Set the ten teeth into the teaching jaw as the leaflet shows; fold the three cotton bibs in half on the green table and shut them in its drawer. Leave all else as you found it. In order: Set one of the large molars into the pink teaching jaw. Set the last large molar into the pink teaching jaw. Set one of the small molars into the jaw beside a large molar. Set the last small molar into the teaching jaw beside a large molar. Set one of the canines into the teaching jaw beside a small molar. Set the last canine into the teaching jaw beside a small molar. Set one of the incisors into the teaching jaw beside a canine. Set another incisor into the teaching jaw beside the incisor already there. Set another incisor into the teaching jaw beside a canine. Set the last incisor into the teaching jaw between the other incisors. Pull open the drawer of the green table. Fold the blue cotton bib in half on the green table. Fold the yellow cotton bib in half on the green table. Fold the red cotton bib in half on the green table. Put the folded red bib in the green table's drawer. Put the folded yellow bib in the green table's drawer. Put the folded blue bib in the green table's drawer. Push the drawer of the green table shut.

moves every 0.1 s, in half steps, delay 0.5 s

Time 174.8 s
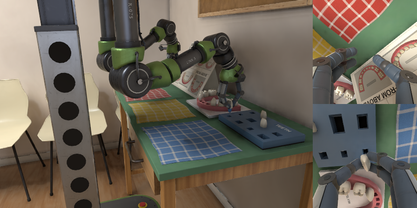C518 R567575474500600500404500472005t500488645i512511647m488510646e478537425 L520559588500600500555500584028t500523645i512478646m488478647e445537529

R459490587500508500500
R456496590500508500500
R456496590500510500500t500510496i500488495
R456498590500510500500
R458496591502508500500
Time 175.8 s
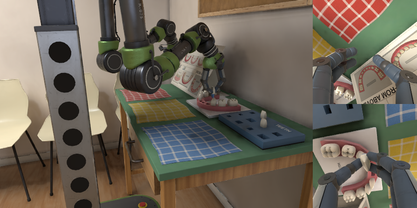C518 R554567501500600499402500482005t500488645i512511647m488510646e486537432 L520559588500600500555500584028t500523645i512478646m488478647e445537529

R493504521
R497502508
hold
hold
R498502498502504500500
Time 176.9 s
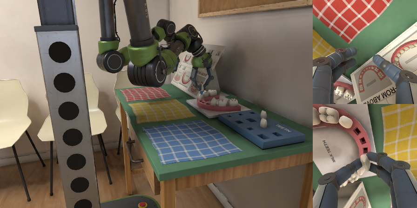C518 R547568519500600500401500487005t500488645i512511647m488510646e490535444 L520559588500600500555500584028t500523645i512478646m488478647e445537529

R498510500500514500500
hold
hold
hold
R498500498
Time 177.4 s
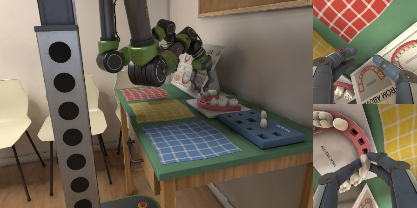C518 R547571519500600500400500499005t500488645i512511647m488510646e491535445 L520559588500600500555500584028t500523645i512478646m488478647e445537529

R498504498
R498508498
R500512498
R500514498502502500500
R498516498
R498518498
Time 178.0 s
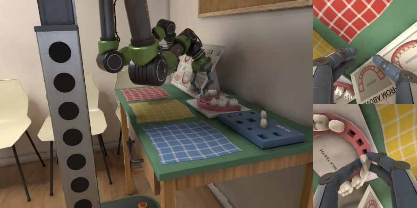C518 R547572519500600500400500506005t500488645i512511647m488510646e491535446 L520559588500600500555500584028t500523645i512478646m488478647e445537529

R498518498
R498516498500500498500i500487494m500492497
R498514498
R498510498
R498508500
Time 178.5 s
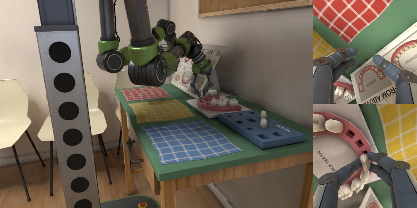C518 R547576519499600501400499507005t500488645i512511647m488510646e491535445 L520559588500600500555500584028t500523645i512478646m488478647e445537529

hold
hold
hold
R500502498
R500506498
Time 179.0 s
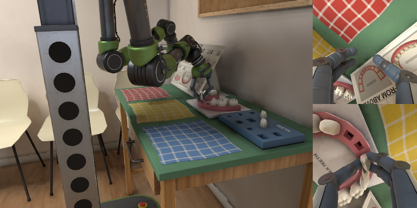C518 R547579519500600500400500507005t500488645i512511646m488510646e490535444 L520559588500600500555500584028t500523645i512478646m488478647e445537529

R500508498
R500508498
R500508498
R500508500
R498506500
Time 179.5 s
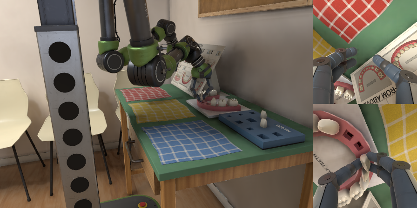C518 R547580519500600501400500507005t500488645i512511646m488510646e490535444 L520559588500600500555500584028t500523645i512478646m488478647e445537529

hold
hold
R500502498
R500500498
hold
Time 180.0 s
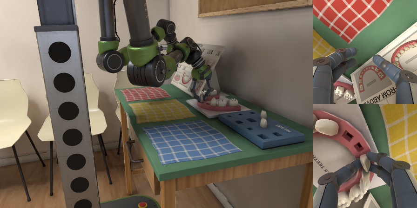C518 R547581519500600501400500507005t500488645i512511646m488510646e490535444 L520559588500600500555500584028t500523645i512478646m488478647e445537529

R498500500
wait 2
Rt500505499i500494498m500496499
Rt500501500i500499500m500499500
Rt500499500i500502500m500502500
R500500498t500498500i500503500m500503500
Rt500496500i500504500m500504500
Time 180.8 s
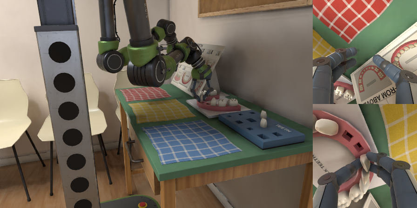C518 R547581519500600501400500507005t500488645i512510646m488510646e490535444 L520559588500600500555500584028t500523645i512478646m488478647e445537529

Rt500492500i500508500m500509500
Rt500490500i500508500m500510500
Ri500506500m500507500
Rt500498500m500503500
hold
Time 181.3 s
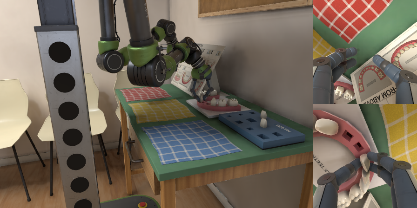C518 R547581519500600501400500507009t500486645i512513646m488512646e490535444 L520559588500600500555500584028t500523645i512478646m488478647e445537529

hold
hold
R498488500
R498474500
R498456498
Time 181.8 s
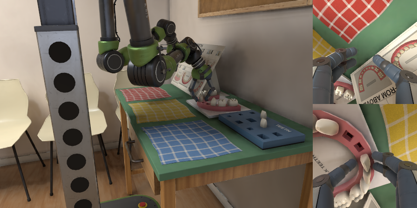C518 R547581519500600501400500507027t500477645i512521646m488522646e490535444 L520559588500600500555500584028t500523645i512478646m488478647e445537529

R499442494
R502434476
R507432455
R512446431
R515460417
R513472417
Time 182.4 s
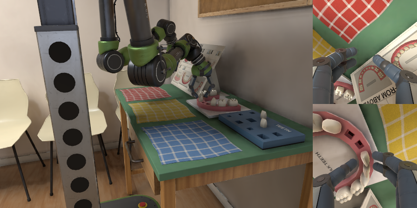C518 R547576519500600501400500507026t500478645i512521646m488522646e490535444 L520559588500600500555500584028t500523645i512478646m488478647e445537529

R511478427
R509484443
R506490458
R504492476
R500496488
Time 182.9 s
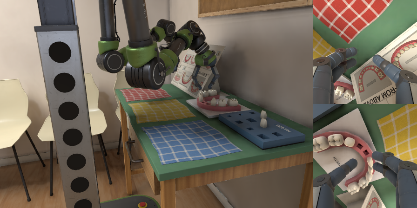C518 R549564507500600501400500507026t500478645i512521646m488522646e489536440 L520559588500600500555500584028t500523645i512478646m488478647e445537529

R499498496
hold
hold
R500498488500502500500 L501498492500502500500t500498500i500502500m500502500
R504496474500504500500 L505498483t500495499i500504499m500504499
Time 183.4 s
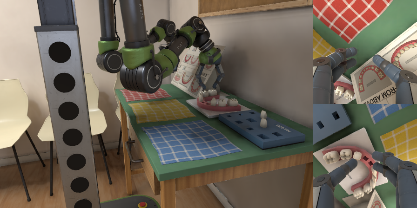C518 R551561497500600501400500507026t500478645i512521646m488522646e486537433 L520559588500600500555500584028t500523645i512478646m488478647e445537529

R507494456500506500500 L510500471500506500500t500499500i500501500m500502500
R509492443500510500500 L514500462500508500500m500499500
R509492425500514500500 L519500452500510500500m500499501
R513490413500516500500 L523500445500510500500m500499500
R514490405500516500500 L525500439500512498500
R515490403500516500500 L525500439500512498500
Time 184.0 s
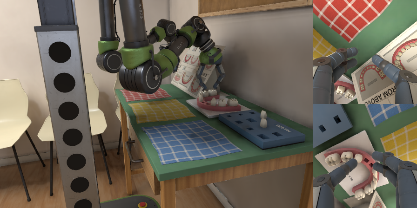C518 R552561495500600501400500509026t500478645i512521646m488522646e486537432 L521559587500600500556500583023t500521645i512480646m488480646e445537529

R515490401498518500500 L525500439498512500500
R515488401498518500500 L523500439498512500500
R515488403498518500500 L523500439498512500500
R515488403498516500500 L524502437500514500500
R515488403498516498500 L526502437500514500500
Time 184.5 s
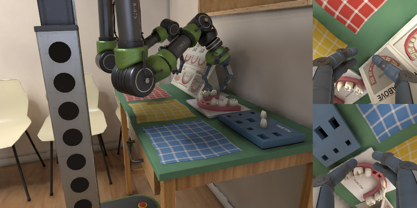C518 R554559479500600501402500518026t500478645i512521646m488522646e481537426 L525559577500600500561500579025t500522645i512479646m488479647e443537529

R515488403498516498500 L525502439500514500500
R515490401498518500500 L527500439498512500500
R515488403498518500500 L527502439498512500500
R515490403498518500500 L529502442498512500500
R513490403498518498500 L531502442500510500500
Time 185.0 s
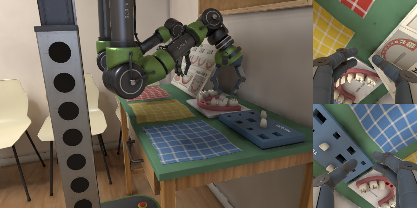C518 R558557456500600501405499532026t500478645i512521646m488522646e474537422 L532559562500600500569500572025t500522645i512479646m488479646e442537530

R509490402498520500500 L533502444500510500500
R503490401500520500500 L533502442498510498500
R501492401498522500500 L533504444498512498500
R499492401498522500500 L533504444498512500500
R499492401498522500500 L535502445500512500500
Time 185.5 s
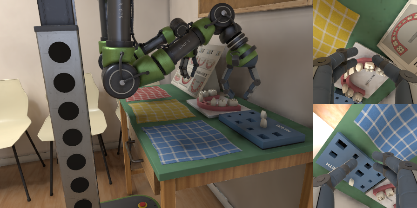C518 R562555434500600501410500544026t500478645i512521646m488522646e471537424 L538560549500600500576500565025t500522645i512479646m488479646e445537532

R499494401498522500500 L535504445500510500500
R499494401498522500500 L535502445500510498500
R498494405498522500500 L533504444498510500500
R499494413498520500500 L530502450498510500500
R499494427498518500500 L524502459498508500500
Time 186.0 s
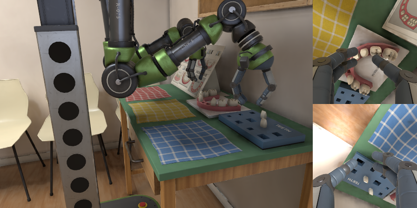C518 R563553412500600501419500558026t500478645i512521646m488522646e472537427 L546561536500600500581500559025t500522645i512479646m488479646e451537532

R499494443498514500500 L519500468500508498500
R498496459498510500500 L512500477
R497496477 L506500487
hold
hold
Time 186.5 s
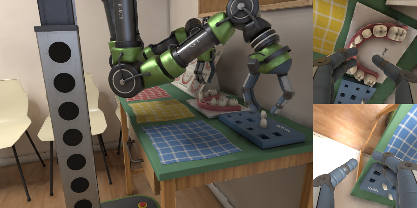C518 R563552391500600501429500571026t500478645i512521646m488522646e478537427 L554562524500600500585500552025t500522645i512479646m488479646e459537530

hold
hold
hold
L498498502
R497498504 L497498504
hold
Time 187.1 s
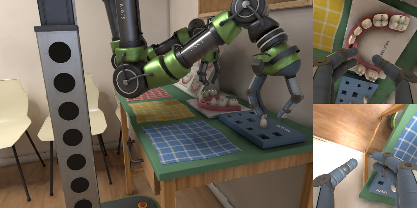C518 R563551384500600500433500575026t500478645i512521646m488522646e482537426 L556562520500600500587500550025t500522645i512479646m488479646e462536529

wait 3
L503500492500502500500
L511502481
L523504467500504500500
L533504454500506500500
L543506442500510500500
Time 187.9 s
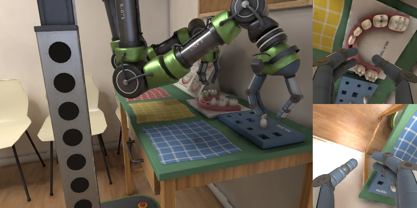C518 R563551385500600500433500575026t500478645i512521646m488522646e482537426 L556562521500600500587500550025t500522645i512479646m488479646e462536529

L551506431498510500500
L554508425498510500500
L556508424498510500500
L556508424500510500500
L558508424500512500500
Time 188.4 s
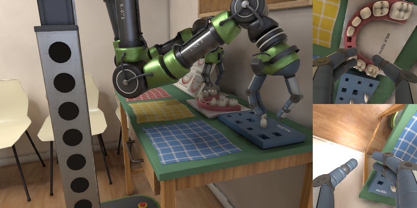C518 R563551385500600500433500575026t500478645i512521646m488522646e482537426 L560563516500600500588500548025t500522645i512479646m488479646e465536528

L556506424498512498500
L556508424498510498500
L556508424498510498500
L556508424500510500500
L552512423498510500500
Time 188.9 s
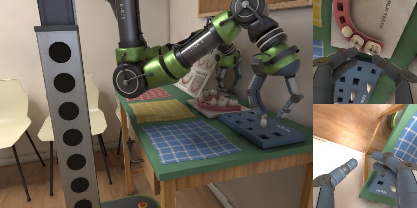C518 R563551384500600500433500575026t500478645i512521646m488522646e482537426 L573565498499600500592501540025t500522645i512479646m488479646e478532521

L550516425498510498500
L541520431498508498500
L531520442500506498500
L521518455
L515512468498504498500
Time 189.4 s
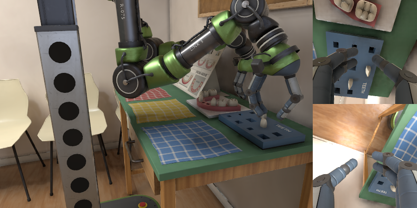C518 R563551384500600500433500575026t500478645i512521646m488522646e481537426 L586568480499600500595501532025t500522645i512479646m488479646e491525512

L507506483
L503502494
L498500500500500500500
hold
hold
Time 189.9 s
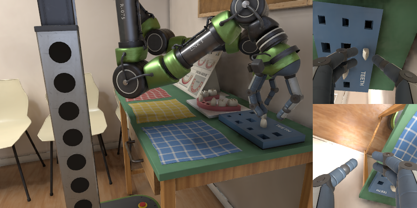C518 R563551384500600500433500575026t500478645i512521646m488522646e481537426 L594572468499600501596500528025t500522645i512479646m488479646e502516504

L498502502
L498508502
L500516502
L500520502
L500528502
L498532502
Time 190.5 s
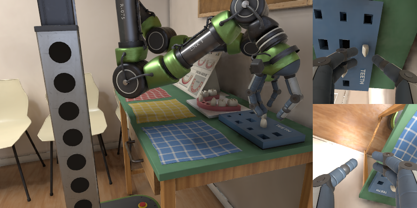C518 R563551384500600500433500575026t500478645i512521646m488522646e481537426 L596573465500600500596500527025t500522645i512479646m488479646e503515502

L500532502
L500526502
L500520500
L498514502
hold
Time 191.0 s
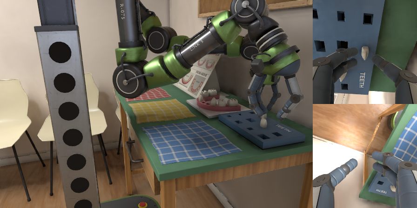C518 R563551384500600500433500575026t500478645i512521646m488522646e481537426 L596577465500600500596500527025t500522645i512479646m488479646e503514502

L496502501
hold
hold
hold
Lt500497500i500504500m500504500
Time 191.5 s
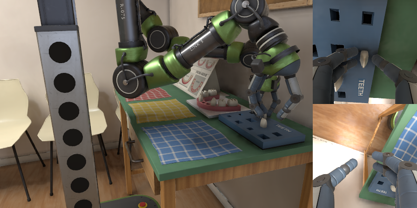C518 R563551384500600500433500575026t500478645i512521646m488522646e481537426 L596583465500600500596500527025t500522645i512479646m488479646e504513502

Lt500496500m500505500
Lt500496500i500505500
Lt500496500i500505500m500505500
Lt500496500i500505500m500505500
Lt500496500i500505500m500505500
Lt500496500i500505500m500505500
Lt500501500i500505500m500505500
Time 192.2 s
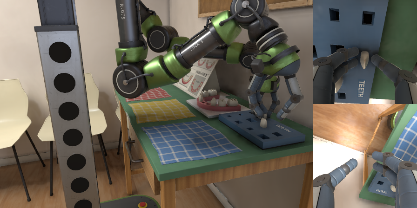C518 R563551384500600500433500575026t500478645i512521646m488522646e481537426 L596583465500600500596500527021t500520645i512482646m488481646e504514502

Lt500498499i500502499m500502499
Lt500492496i500505497m500505497
Lt500486494i500508496m500508496
Lt500486494i500509496m500509496
Lt500488495i500510496
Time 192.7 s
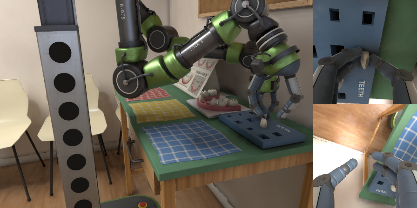C518 R563551384500600500433500575026t500478645i512521646m488522646e481537426 L596583465500600500596500527010t500515645i512487647m488487647e504514502

L498498502
hold
hold
L498494502
L498490502
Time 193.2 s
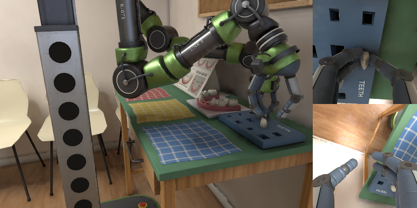C518 R563551384500600500433500575026t500478645i512521646m488522646e481537426 L596583465500600500596500527007t500513644i512488646m488489646e504514502

L498484502
L498480502
L498474500
L498470502
L498472502
L498474502
L498480502
L498484500
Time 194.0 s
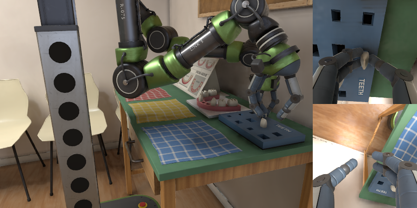C518 R563551384500600500433500575026t500478645i512521646m488522646e481537426 L596581465500600500596500527007t500513644i512488646m488489646e504514502

hold
hold
hold
L497486506500498500500
L495474509500496500500
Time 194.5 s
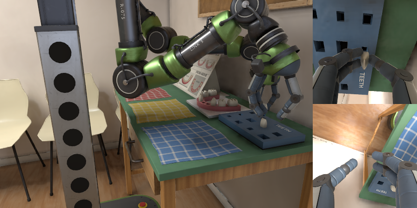C518 R563551384500600500433500575026t500478645i512521646m488522646e481537426 L596576465500600500596500527007t500513644i512488646m488489646e503514502

L487460518500494500500
L475456529500490500500
L453464545500486500500
L432478559500482500500
L419492567500478500500
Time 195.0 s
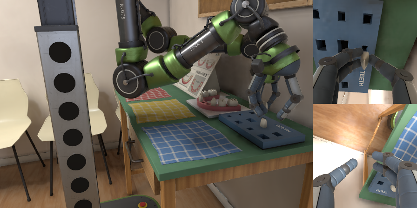C518 R563551384500600500433500575026t500478645i512521646m488522646e481537426 L596574465500600500596500527007t500513644i512488646m488489646e503514502

L415496568500478500500
L415498568500478500500
L415498568502478502500
L415500570502476502500
L415500568500476502500
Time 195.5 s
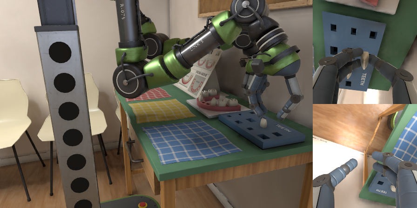C518 R563551384500600500433500575026t500478645i512521646m488522646e481537426 L588567474500600500593500536007t500513644i512488646m488489646e497521507

L415500570500476502500
L417498568500478500500
L429502566502480500500
L446506561502484500500
L466508551502486502500
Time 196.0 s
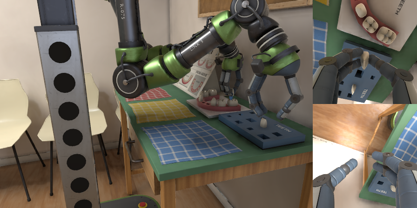C518 R563551384500600500433500575026t500478645i512521646m488522646e481537426 L569566489500600500585500552007t500513644i512488646m488489646e481531516

L480508539
L490506525500494502500
Lt500490496i500511495
hold
hold
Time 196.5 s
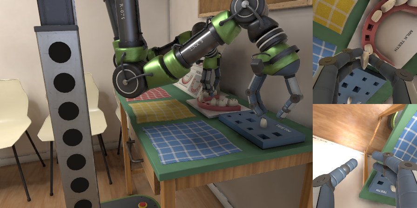C518 R563551385500600500433500575026t500478645i512521646m488522646e482537426 L555567502501600500577500564007t500513644i512488646m488489646e465536525

L498500500500502498500
L498504500
L496510499500504500500
L496512499502506500500
L496514501502508500500
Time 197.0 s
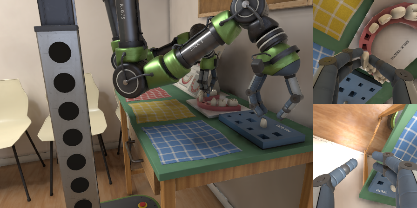C518 R563551384500600500433500575026t500478645i512521646m488522646e482537426 L552568507500600499574501567007t500513644i512489646m488489646e463536527

L498514502
L498512502500506498500
L498510502
hold
hold
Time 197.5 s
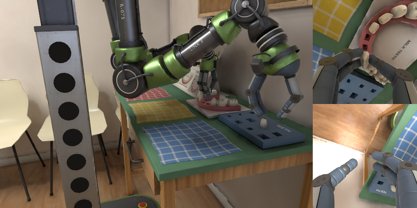C518 R563551385500600500433500575026t500478645i512521646m488522646e482537426 L552570507500600500576500565007t500513644i512489646m488489646e462536527

L498498500
hold
hold
hold
L498502502
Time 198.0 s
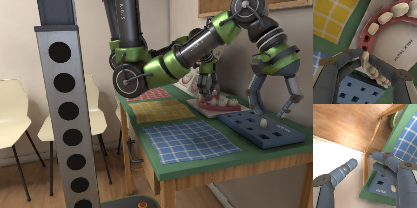C518 R563551385500600500433500575026t500478645i512521646m488522646e482537426 L552572507500600501578499563007t500513644i512489646m488489646e460537528

L498504502
L498508502
L498510500
L498514500
L498518500
L498520502498500502500
L498518502
L498516502
L498514502
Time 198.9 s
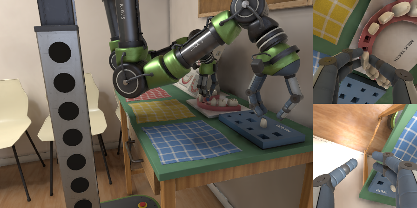C518 R563551384500600500433500575026t500478645i512521646m488522646e482537426 L552573507501600501578499563007t500513644i512489646m488489646e460537528

L498512502
L498508500
hold
hold
hold
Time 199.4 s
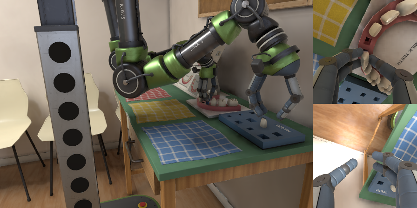C518 R563551385500600500433500575026t500478645i512521646m488522646e482537426 L552578507500600500578500563007t500513644i512489646m488489646e460537528

L498502502
L498506502
L498508502
L498508502
L498508502m500510496
L498508502
